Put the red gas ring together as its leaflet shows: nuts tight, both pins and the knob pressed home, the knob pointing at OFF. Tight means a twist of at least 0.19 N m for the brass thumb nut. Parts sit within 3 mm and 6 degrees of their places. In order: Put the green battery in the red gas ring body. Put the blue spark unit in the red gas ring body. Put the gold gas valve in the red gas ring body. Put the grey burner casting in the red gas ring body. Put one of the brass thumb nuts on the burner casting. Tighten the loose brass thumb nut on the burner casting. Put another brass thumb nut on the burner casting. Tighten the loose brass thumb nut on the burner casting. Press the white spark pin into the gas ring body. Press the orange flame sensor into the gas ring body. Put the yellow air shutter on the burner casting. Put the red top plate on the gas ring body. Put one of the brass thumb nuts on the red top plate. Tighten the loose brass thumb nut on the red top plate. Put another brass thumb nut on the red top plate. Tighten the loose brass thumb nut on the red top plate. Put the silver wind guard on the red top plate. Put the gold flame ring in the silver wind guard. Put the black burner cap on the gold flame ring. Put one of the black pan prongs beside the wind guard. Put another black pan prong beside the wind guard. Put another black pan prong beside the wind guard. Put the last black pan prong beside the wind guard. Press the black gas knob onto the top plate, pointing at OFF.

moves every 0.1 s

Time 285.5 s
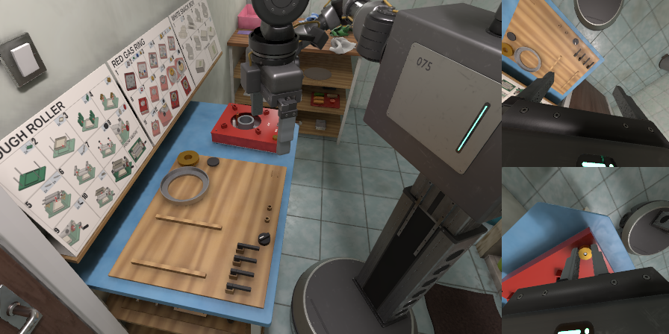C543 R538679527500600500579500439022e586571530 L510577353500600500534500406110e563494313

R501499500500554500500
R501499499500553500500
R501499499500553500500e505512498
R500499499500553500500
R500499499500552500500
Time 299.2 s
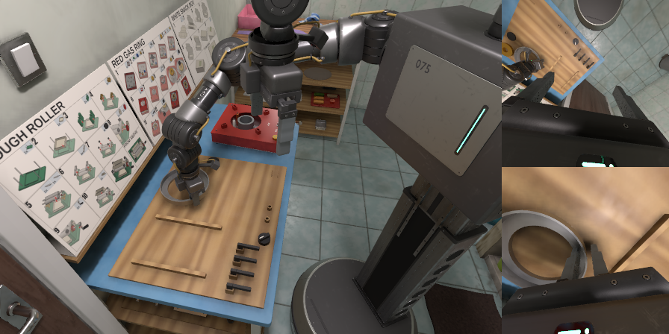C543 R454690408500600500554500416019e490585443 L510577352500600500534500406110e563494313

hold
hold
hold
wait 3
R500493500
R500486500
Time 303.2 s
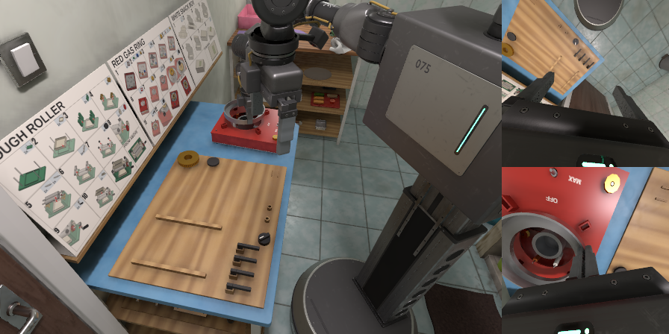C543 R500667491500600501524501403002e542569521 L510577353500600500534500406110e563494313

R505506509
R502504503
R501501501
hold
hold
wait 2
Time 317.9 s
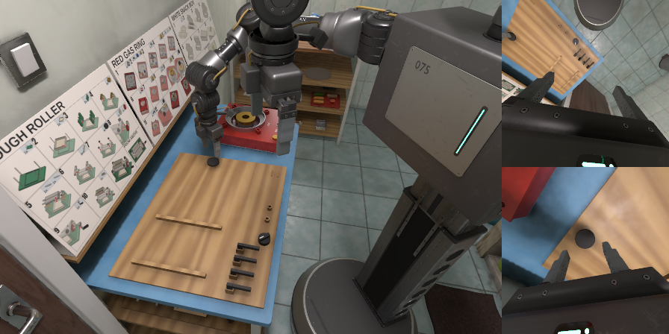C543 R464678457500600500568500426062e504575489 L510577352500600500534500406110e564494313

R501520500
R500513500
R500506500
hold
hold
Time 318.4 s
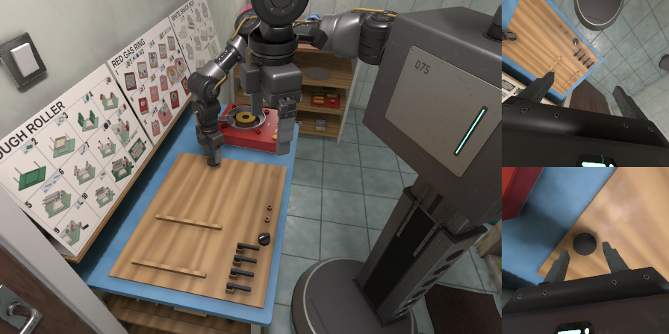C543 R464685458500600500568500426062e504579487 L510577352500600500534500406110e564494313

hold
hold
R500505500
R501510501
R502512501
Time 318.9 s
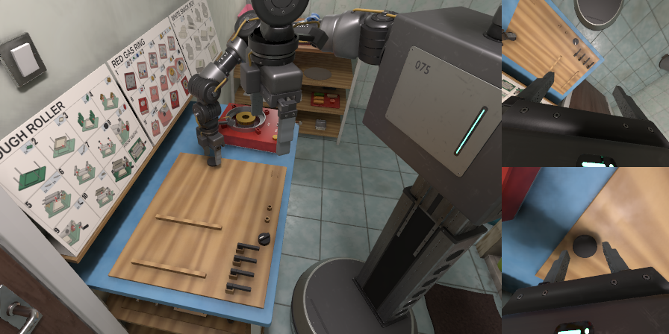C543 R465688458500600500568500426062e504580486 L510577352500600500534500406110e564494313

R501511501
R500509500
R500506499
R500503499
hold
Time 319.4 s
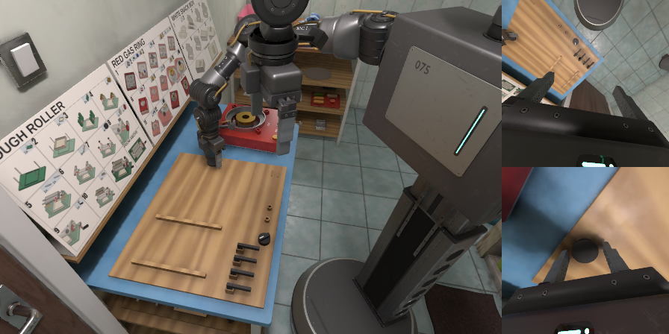C543 R465691458500600500568500426062e503582485 L510577352500600500534500406110e564494313

hold
R500500500500500500460
R500500500500500500460
R501500500500500500460
R501499500500500500460
R500499500500500500490
R500499500500500500490
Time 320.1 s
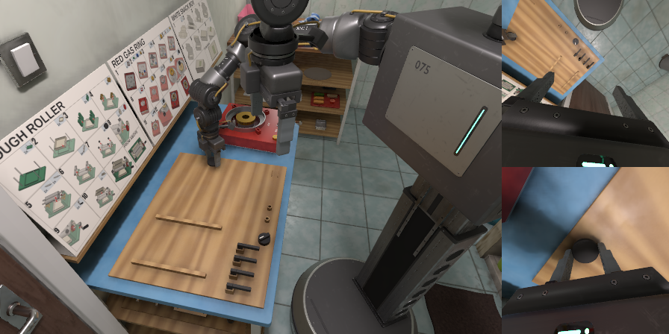C543 R465691458500600500568500426046e503582485 L510577353500600500534500406110e564494313

R500500499500500500490
hold
hold
R500499500
Re499496499
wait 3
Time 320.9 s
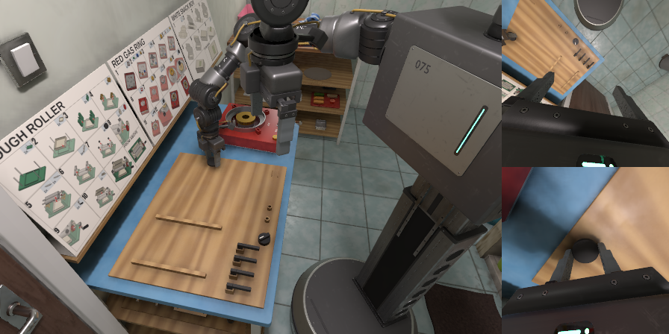C543 R465691458500600500568500426046e503581485 L510577352500600500534500406110e563494313

hold
R500493500
R500485500
R500475500
R501468500
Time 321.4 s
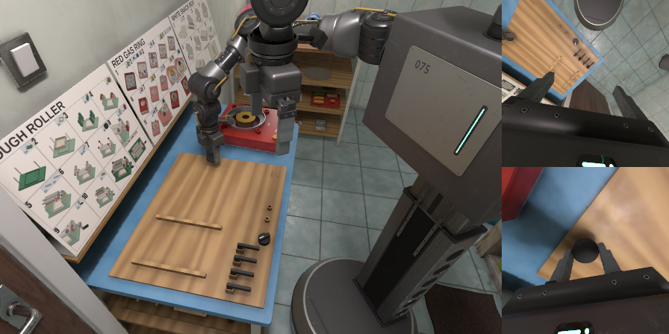C543 R464684458500600500568500426046e504578487 L509577352500600500534500406110e563494313

R501466501
R502469502
R504474507
R508478512500501500500
R512483520
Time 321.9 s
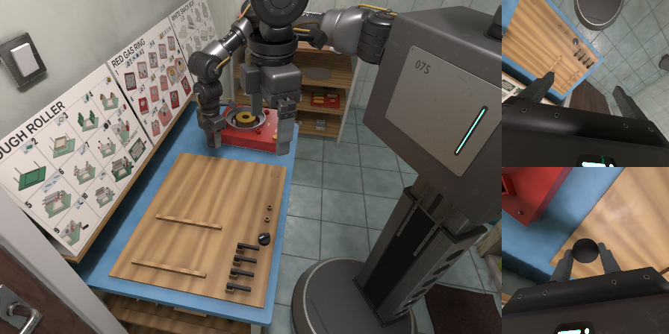C543 R467669462500600500567500426046e508571494 L509577352500600500534500406110e563494313

R515486527500501500500
R519490534500502500500e523492526
R522494539500503500500
R525497544500503499500
R527499547500504499500
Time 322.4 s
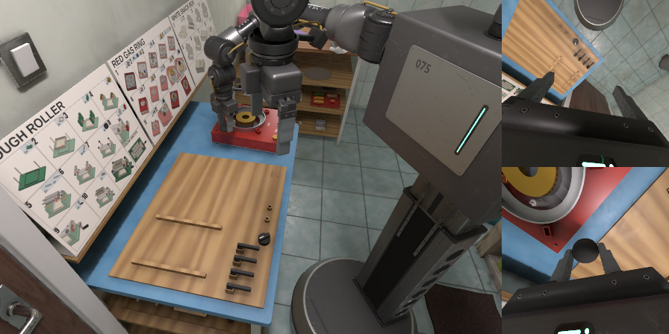C543 R478666482500600500564500423046e522568508 L510577352500600500534500406110e563494313

R527499548500504500500
R527500547500503500500
R526501545500503500500
R524502542501503500500
R519504535501502500500
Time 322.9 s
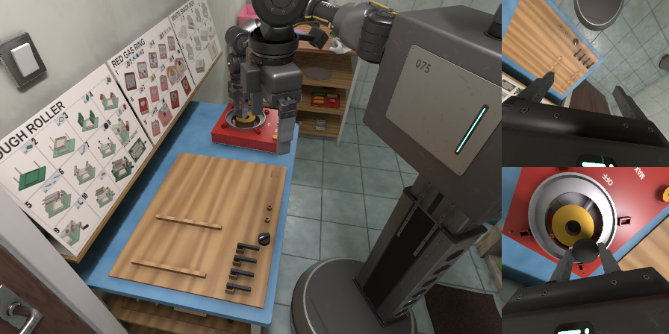C543 R491666506500600500559500419046e541568521 L510577353500600500534500406110e563494313

R515505527500501500500
R510507518
R506506510
R502504503
hold
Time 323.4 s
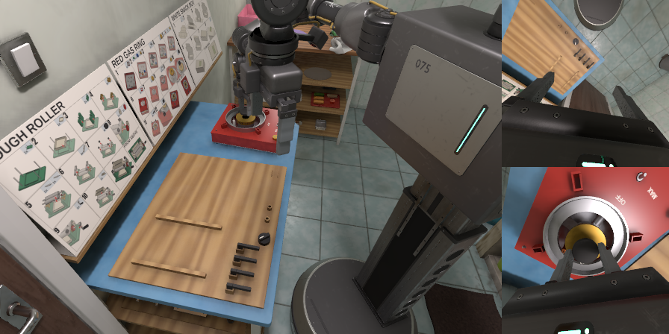C543 R495670513500600499559500419046e547569523 L510577353500600500534500406110e563494313

hold
hold
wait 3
R501503500
R501507499
R501509499
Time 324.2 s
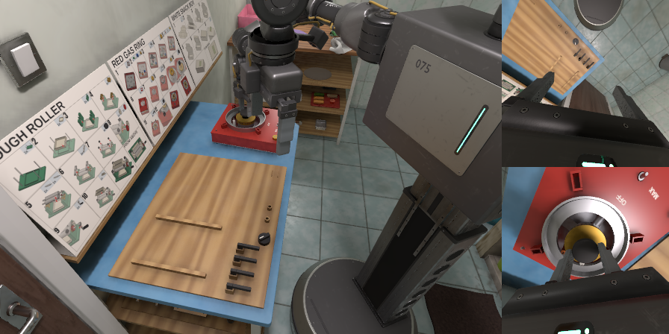C543 R495671513500600500559500419046e546569523 L510577352500600500534500406110e563494313

R500507500
R500506500
R500505500
hold
hold
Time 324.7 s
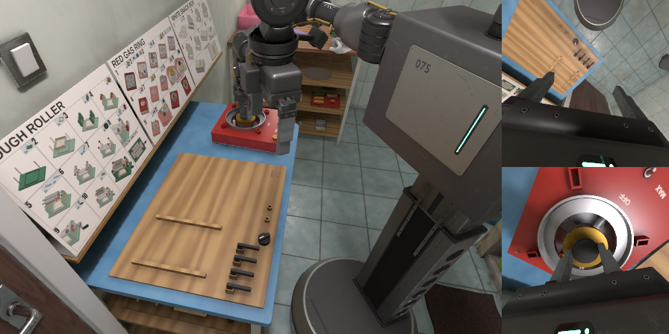C543 R495674513500600499559500419046e544569522 L510577353500600500534500406110e563494313

hold
R500500499500500500515
R500500499500500500513
R500500500
hold
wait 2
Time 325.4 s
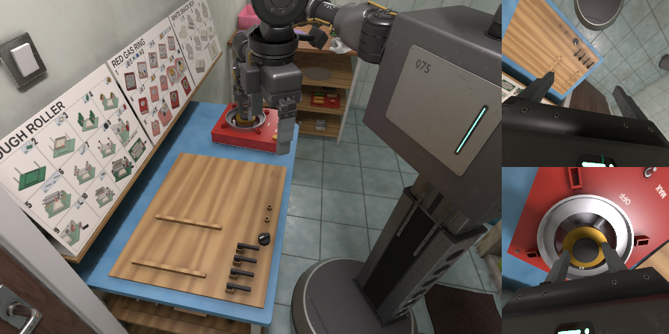C543 R495674513500600499559500419059e544569522 L510577352500600500534500406110e563494313

R501492497500499500500
R500485493500498500495
R500482485500496500500
R501483476500493500487
R500486466501489500500
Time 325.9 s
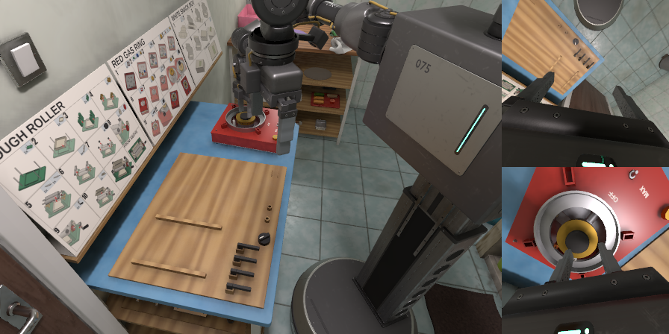C543 R495668507500600499564500423046e546568523 L510577353500600500534500406110e563494313

R500490458500486500488
R499495450500483500500
R500498446500480500490
R500499443500477500500
R500500444500476500497e465498481
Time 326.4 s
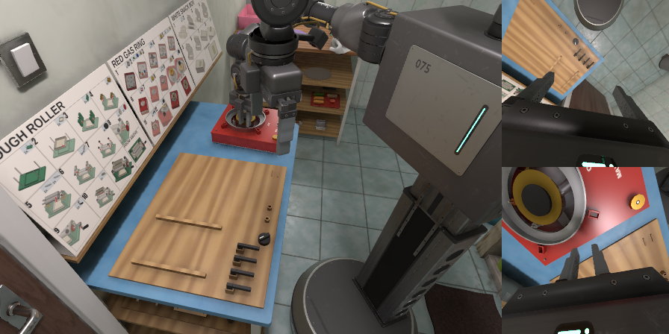C543 R495665481499600500585501448024e535569518 L510577352500600500534500406110e563494313

R500500444500474500500e461496476
R499499444500473500500
R500500445500473500500
R501500444500472500500
R501500444500471500500
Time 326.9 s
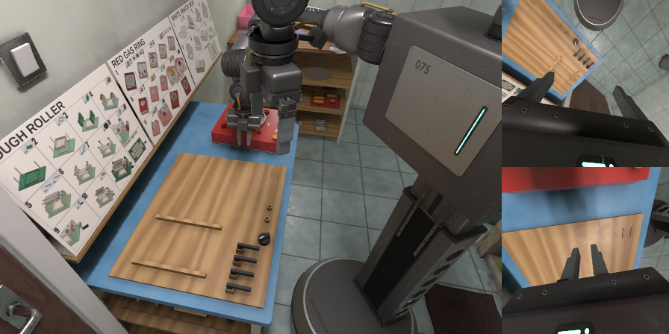C543 R495665451499600500600501495021e514568501 L510577352500600500534500406110e564494313

R500499444500470500500e462499455
R500499444500470500500e464498451
R500500444500470500500e467499448
R500500444500471500500
R500499443500471501500
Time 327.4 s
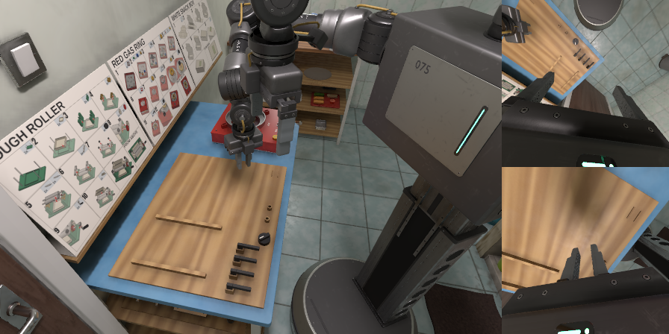C543 R495665422499600500588501548021e496568475 L510577352500600500534500406110e564494313

R500499444500472501500
R500500445501473500500
R500500444501474500500e486498441
R500500444500475500500e491498443 Le500500499
R500500446500478500500e495498445
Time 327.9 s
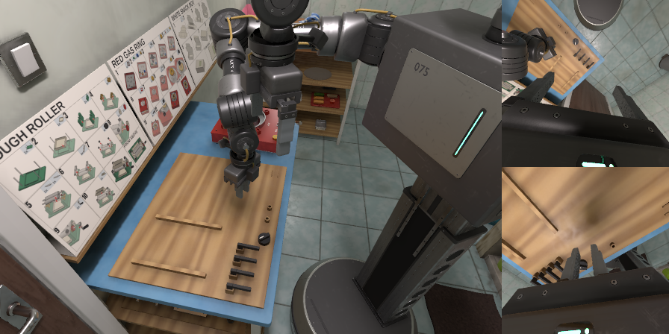C543 R495665392498600501554500584021e488568444 L510577352500600500534500406110e564495313

R500500446500479500500e498500445
R501505451500482501500
R500506457500486501500
R500511464500488500500
R500516472500491500500
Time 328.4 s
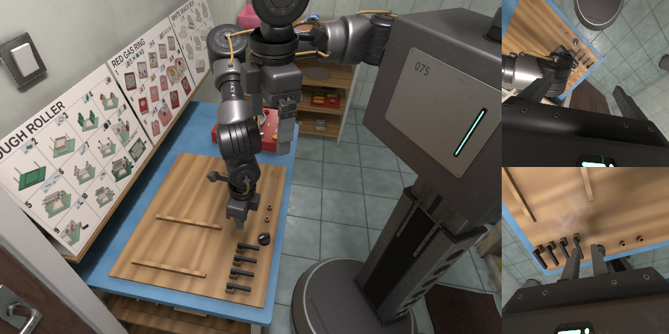C543 R495668367498600501525500597021e489570419 L510577352500600500534500406110e564495313

R500520482500494500500
R500521491499497501500
R500518496499498501500
R500513499
R500507500500500500500
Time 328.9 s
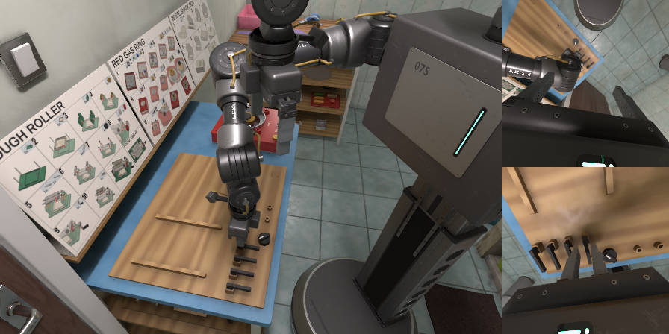C543 R495678362497600500518500598021e490577413 L510577352500600500534500406110e564495313

hold
hold
R500499500
hold
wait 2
R500507500
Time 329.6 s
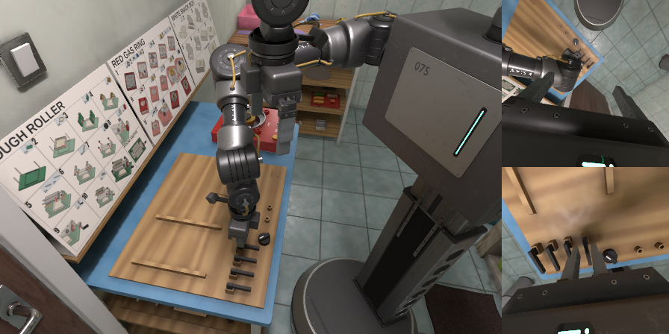C543 R495678362497600501519500598021e490578413 L510577352500600500534500406110e564495313

R501514500
R501517500
R500516500
R500514500
R500509500e502503498
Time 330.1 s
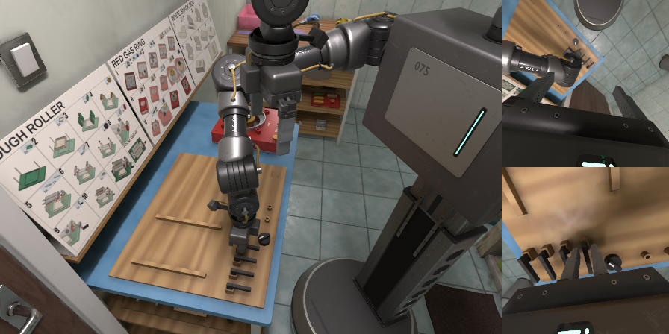C543 R496686362497600501519500598021e492584412 L510577352500600500534500406110e564495313

R500504500
hold
hold
R500499500500500500479
hold
hold
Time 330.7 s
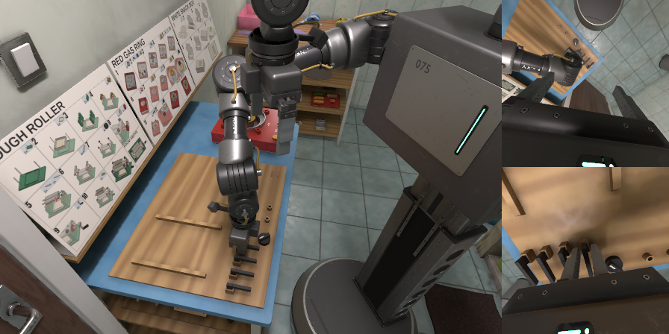C543 R496687362497600501519500598021e492584411 L510577352500600500534500406110e563494313

hold
hold
hold
hold
hold
R500493500
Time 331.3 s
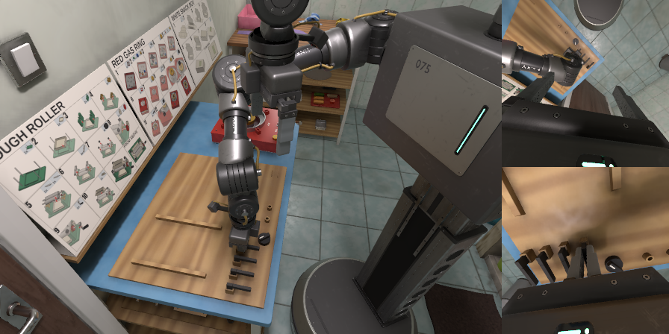C543 R496687362497600501519500598007e492584411 L510577352500600500534500406110e563494313

R500484500
R500474500
R500467501
R500460504
R500458509
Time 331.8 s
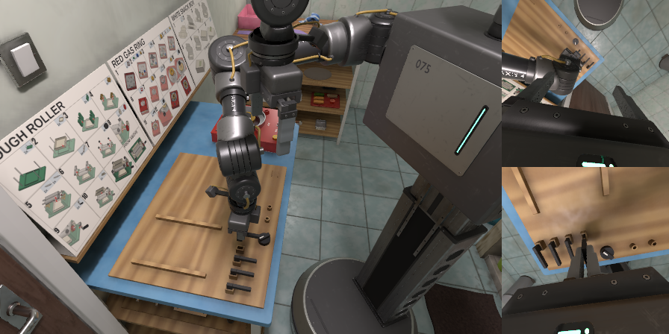C543 R496670363497600500519500598007e490574415 L510577352500600500534500406110e563494313

R499466517
R498478522
R498488519
R499493513e497491512
R500497506
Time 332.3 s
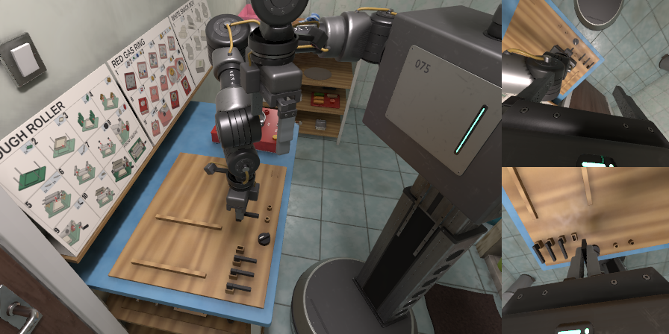C543 R495661372497600500519500598007e488565424 L509577353500600500534500406110e563494313

hold
hold
hold
R499500509
R498500520500501500500
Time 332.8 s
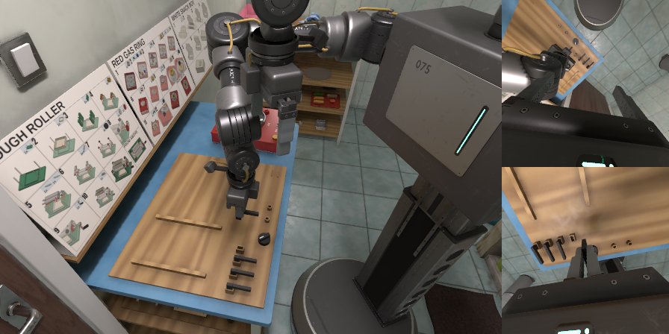C543 R495661374497600501519500598007e488565425 L510577352500600500534500406110e563494313

R498500533499503500500
R497500543499505500500
R497500551500506500500
R497500554500506499500e506496551
R497500555500507499500
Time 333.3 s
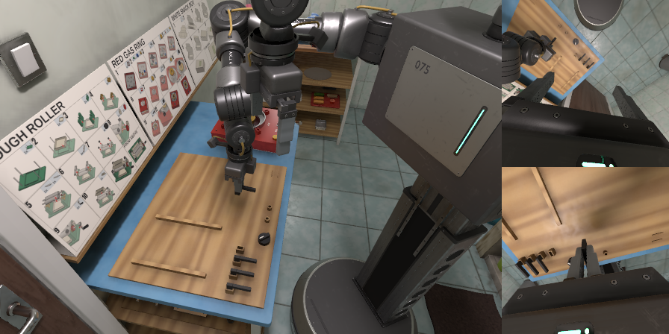C543 R493662399498600500528501596007e488564449 L510577353500600500534500406110e563495313

R496499555500508500500
R496499555500509500500
R497500555500509499500
R496500555500509499500
R496500555500509500500e526497548
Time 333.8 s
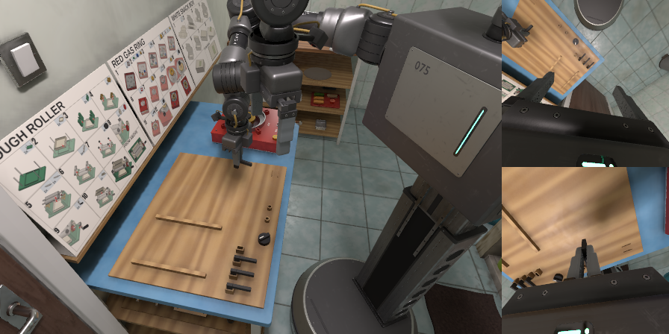C543 R490661428499600500544501590007e498564479 L510577352500600500534500406110e564495313

R497499555500510500500
R497499554500510500500
R497500556501511500500
R496500555501511500500
R496500554500510500500
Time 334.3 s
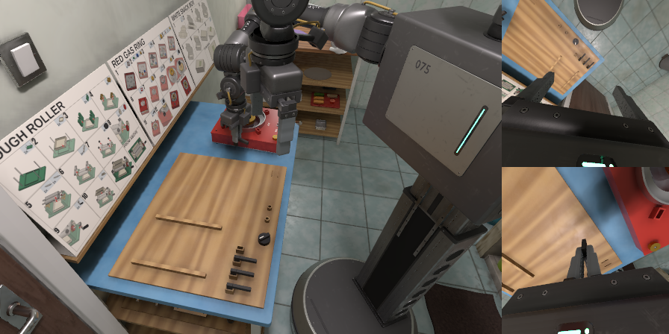C543 R488661458499600500560501580007e515564502 L510577353500600500534500406110e563494313

R496499555500510500500
R496499554500510499500
R496500554500510499500
R496500555500510500500
R497500555501509500500
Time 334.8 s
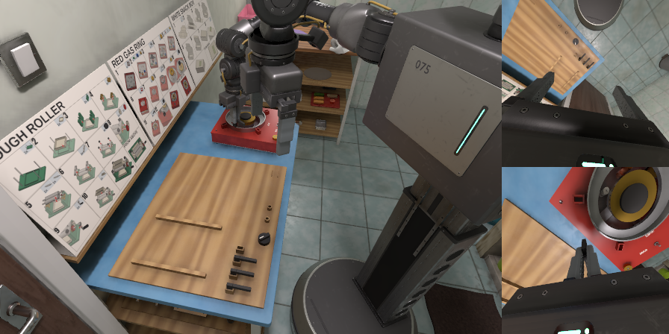C543 R486661487500600499574501568007e532567515 L510577352500600500534500406110e563494313

R497500555501509500500
R496500555501509500500
R496499554500508500500
R496499554500507500500
R496501552501506500500
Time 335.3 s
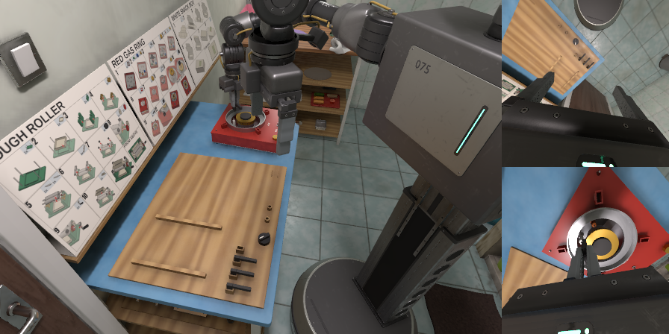C543 R484661516500600499583500556007e539568520 L510577353500600500534500406110e563494313

R496503549501506500500
R497505540501505500500
R498506531501503500500
R498507519
R499507510
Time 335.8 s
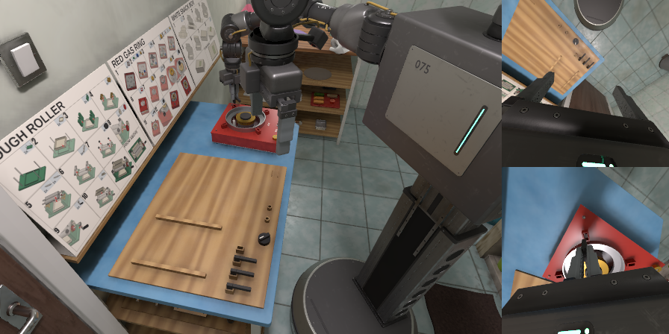C543 R483665534500600500586500551007e536569518 L510577353500600500534500406110e563494313

R499505503
R500501500
hold
hold
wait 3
R501503500500501500500
